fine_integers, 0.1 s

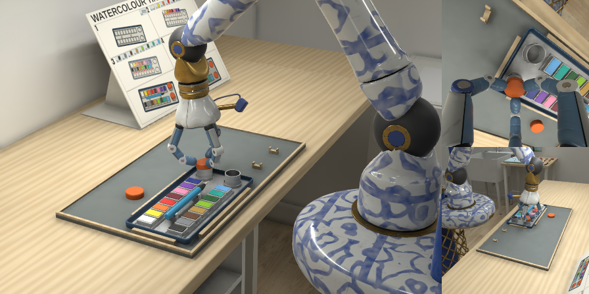R 466 -30 45, -13 0 -99, -1 100 0, 30, tips 0 -24 133, 19 11 132, -19 11 132. Base. Camera -178 1164 716, 41 -81 -42, -89 -45 0
46619,-3024,4513,166,-30078,29,2951,0,-2382,13262,1930,1122,13210,-1915,1108,13223,0,0,0

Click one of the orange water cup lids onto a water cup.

46522,-3064,4421,162,-30848,126,1484,0,-1484,12763,829,422,12511,-812,509,12525,-5,-1,0
